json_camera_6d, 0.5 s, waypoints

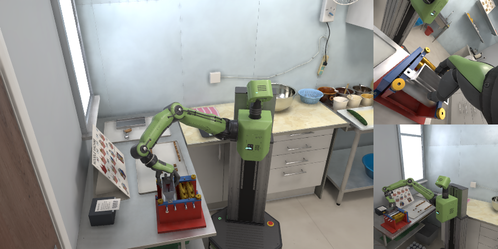R -89 283 1437, 10 95 30, 99 -14 10, 48, tips 15 15 124, 24 77 126, 6 79 126, -11 43 56. Base. Camera 1973, -3 -87 -49
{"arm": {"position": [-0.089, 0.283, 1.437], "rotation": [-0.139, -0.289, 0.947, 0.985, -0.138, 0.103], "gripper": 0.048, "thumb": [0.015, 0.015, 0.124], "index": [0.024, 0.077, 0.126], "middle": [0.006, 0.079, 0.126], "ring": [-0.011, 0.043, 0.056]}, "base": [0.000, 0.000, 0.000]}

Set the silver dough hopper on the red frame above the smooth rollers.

{"arm": {"position": [-0.089, 0.284, 1.438], "rotation": [-0.140, -0.288, 0.947, 0.985, -0.137, 0.104], "gripper": 0.057, "thumb": [0.015, 0.010, 0.124], "index": [0.024, 0.083, 0.126], "middle": [0.006, 0.085, 0.126], "ring": [-0.011, 0.043, 0.056]}, "base": [0.000, 0.000, 0.000]}
